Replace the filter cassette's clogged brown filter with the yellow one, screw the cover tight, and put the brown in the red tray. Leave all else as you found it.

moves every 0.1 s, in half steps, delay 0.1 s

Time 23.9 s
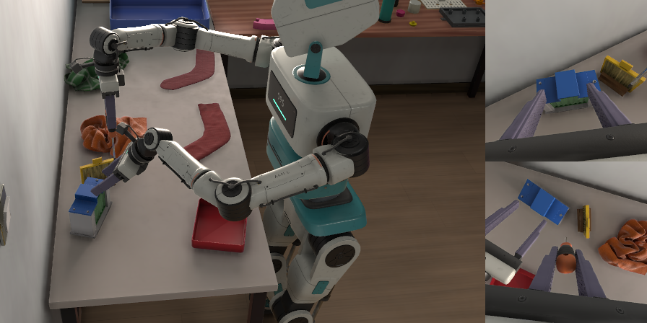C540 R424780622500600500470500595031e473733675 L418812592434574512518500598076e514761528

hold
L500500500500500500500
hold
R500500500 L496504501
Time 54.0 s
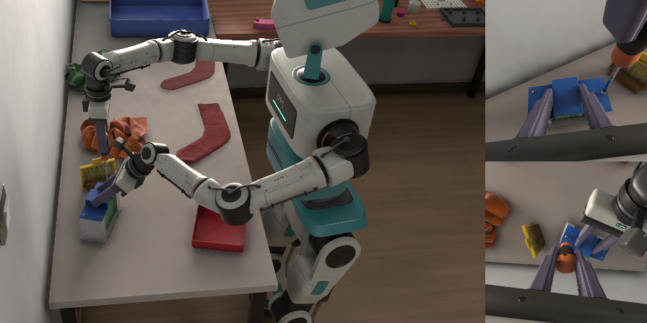C540 R422789605500600500487500401031e473734658 L417824589434575511517500599048e515767529

R501498497498612501500
R500500500500612500500
R498500501500614500500
R500500500500614500500
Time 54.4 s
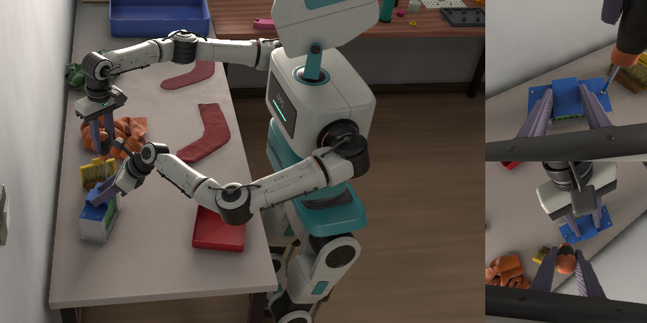C540 R421789605500600500416500446031e473734657 L417824589434575511517500599048e515767529

R500498500498612501500
R500498500498612501500
R500498500500612500500
R500500500500612500500
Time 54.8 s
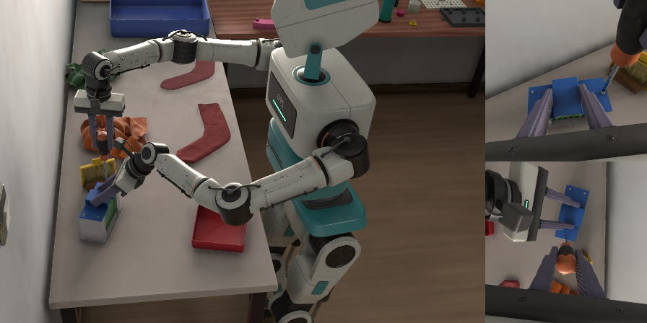C540 R421789605500600500404500528031e473734657 L417824589434575511517500599048e515767529

R500500500500614500500
R498500501500614500500
R500498500500612500500
R500498500500612500500
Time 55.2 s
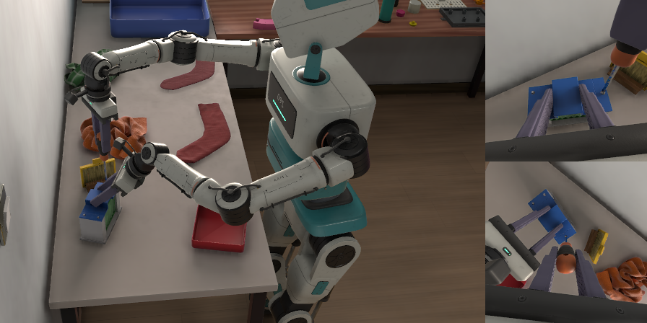C540 R421789605500600500459500591031e473734657 L417824589434575511517500599048e515767529

R501498502500612500500
R501500502501614502500
R501500502501614502500
R501498502500612500500
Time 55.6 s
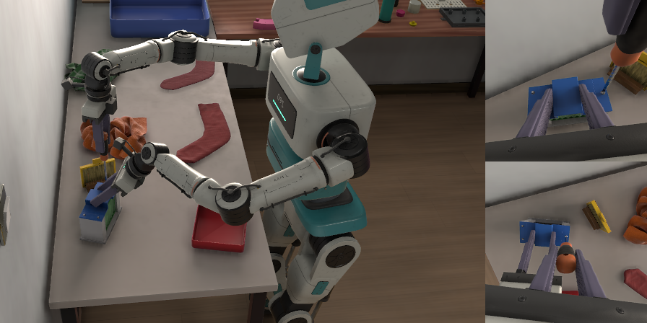C540 R421789605500600500543500590031e473734658 L417824589434575511517500599048e515767529

R500498500500608500500
R500498500500594500500
R502500499500572500500e500510500
R501508502500540500500
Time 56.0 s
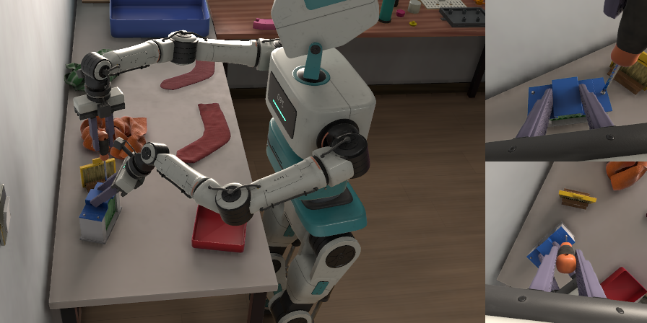C540 R421789605500600500591500541031e473735657 L417824589434575511517500599048e515767529

R501514502500508500500
R500510500500476500500
R500506500500448500500
R500506500500420500500
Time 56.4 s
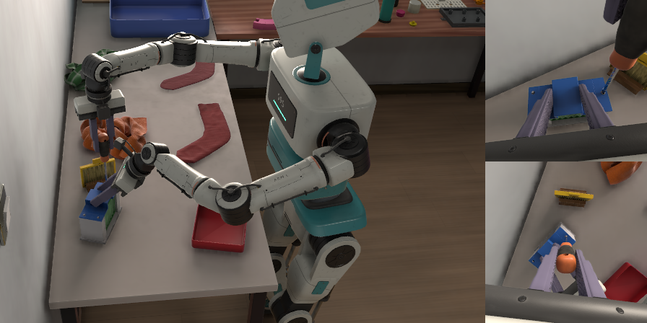C540 R422791605500600500585500553031e473737658 L417823589434574511517500599048e515767529

R498506501500402500500
R498506501500394500500
R498506501500392500500
R499506498500392500500
